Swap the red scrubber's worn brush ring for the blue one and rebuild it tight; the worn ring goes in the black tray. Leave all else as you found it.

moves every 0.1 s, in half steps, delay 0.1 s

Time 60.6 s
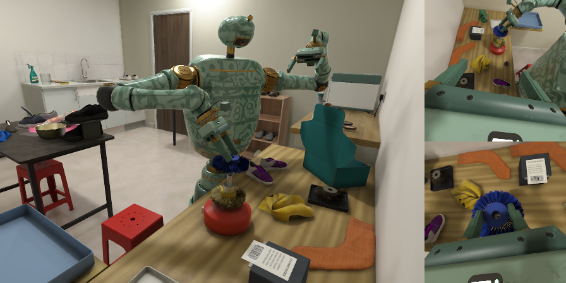C519 R520576427559576474459500409051e416536456 L594511513451560437425508566110e649528591

R500524500
R499526502
R497528501
R500530500
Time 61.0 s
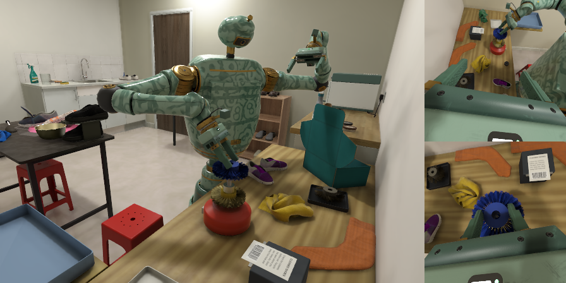C519 R520582427559576474459500409051e416537456 L594511513451560437425508566110e649528592

R500532500
R499528502
R499520502
R499510502
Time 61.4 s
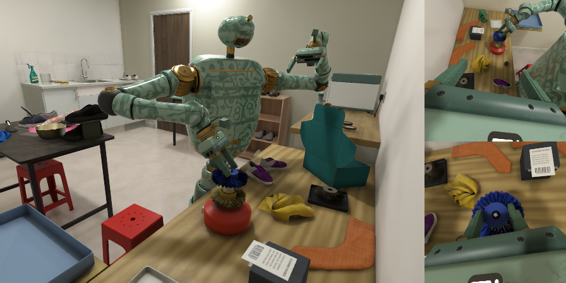C519 R519588427559576474459500409051e416540456 L594511513451560437425508566110e649528592

hold
hold
hold
R500502500502500501517
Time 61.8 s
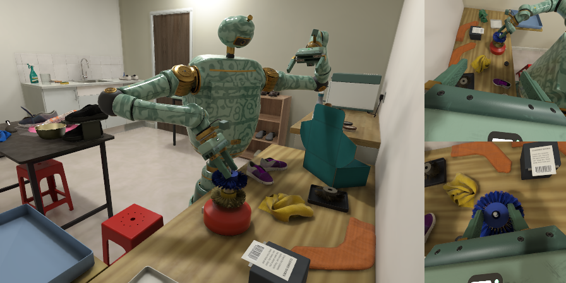C519 R519589427559576473459500409051e416540457 L594511513451560437425508566110e649528592

R500500500
hold
hold
R500488500
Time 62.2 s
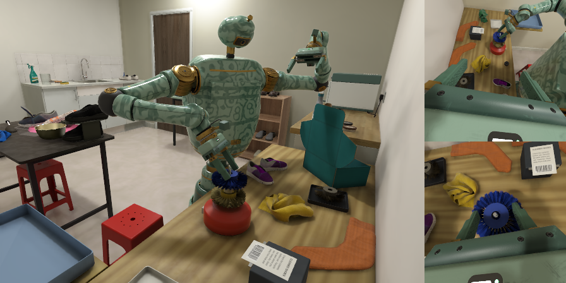C519 R520589427559577474459500409068e416540456 L594511513451560437425508566110e649528592

R500468500
R500452509498494504496
R502448526496486507500
R507460542496476512500
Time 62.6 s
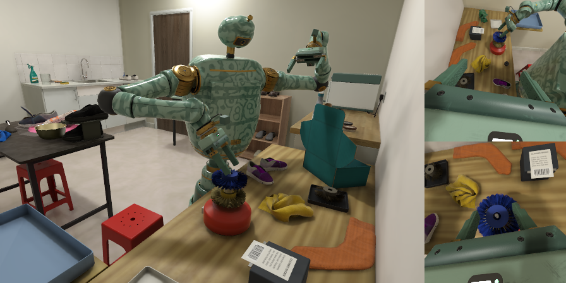C519 R520582428558577475462499408064e416537456 L594511513451560437425508566110e649528592

R509482552495470513500
R511500557494466515500
R510506559495466518500
R509508557495466518500
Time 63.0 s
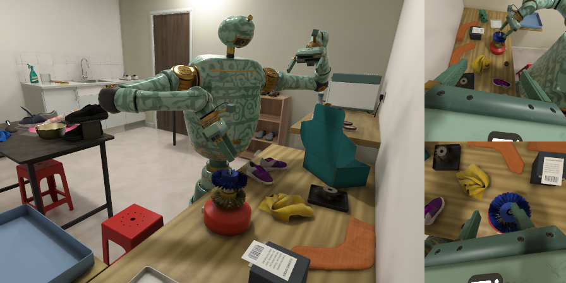C519 R521579439555582484483492402064e420537453 L594511513451560437425508566110e649528592

R508514554494466515500
R507520551494464515500
R506524548495464518500
R505530543495466518500
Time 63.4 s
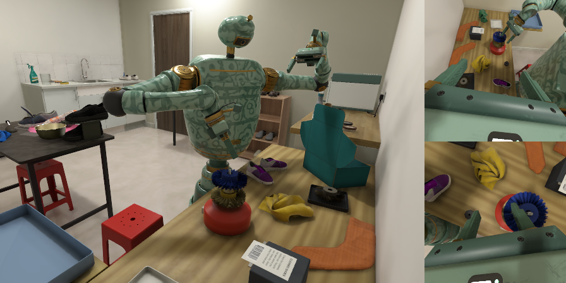C519 R523582450547588493510487401064e425539449 L594511513451560437425508566110e649528591

R504536540493466517500
R501542537494466515500e531508484
R500544534494466515500
R502546530493466517500
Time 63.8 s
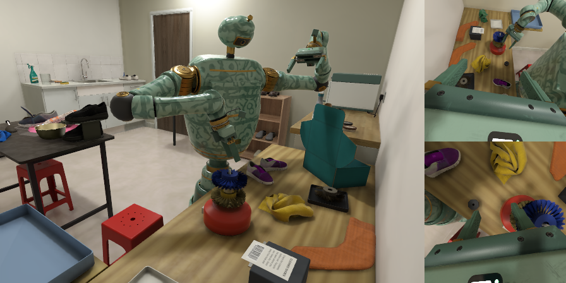C519 R523589458539592499533485407064e430541447 L594511513451560437425508566110e649528592

R502550530495466518500
R501548528495466518500
R501548528493466517500
R500548530493466517500
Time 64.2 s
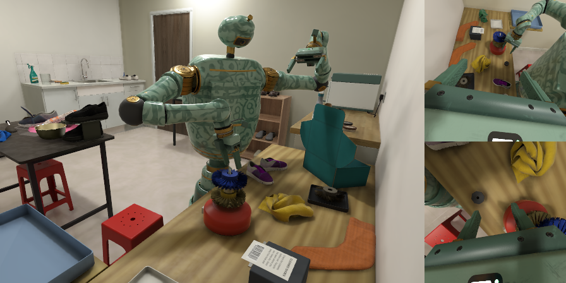C519 R524601465525597503559487420064e441545443 L594511513451560437425508566110e649528592

R500548530493466517500
R499546527494466515500
R499546529494464515500
R500546530494466515500
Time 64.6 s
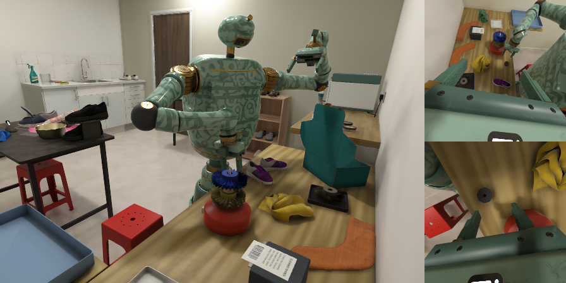C519 R524611471513599503578492439064e451549441 L594511513451560437425508566110e649528592

R501544528494468515500
R500538521495474513500
R501528516496480512500
R499518511498488508500
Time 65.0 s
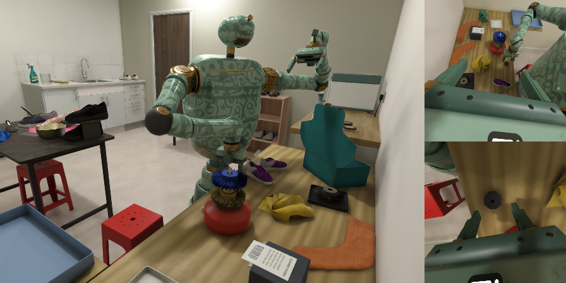C519 R524620476502600500590498457064e462551440 L594511513451560437425508566110e649528592

hold
hold
hold
R501518503
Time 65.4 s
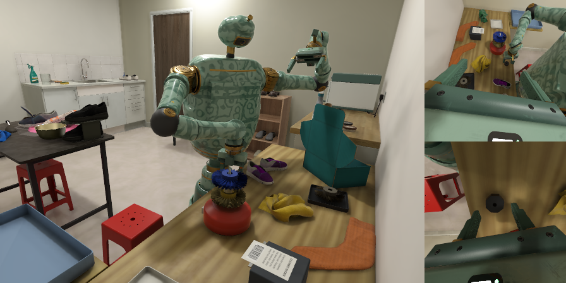C519 R524622477500600500592500461064e463552440 L594511513451560437425508566110e649528592

R500536504
R500540504
R499532502
R500526500
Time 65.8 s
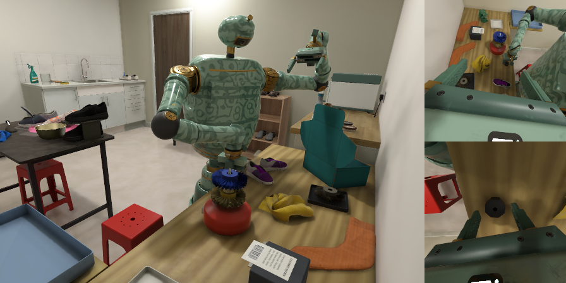C519 R524628477500600500592500460064e464556442 L594511513451560437425508566110e649528592

R499522502
R500514500
hold
hold
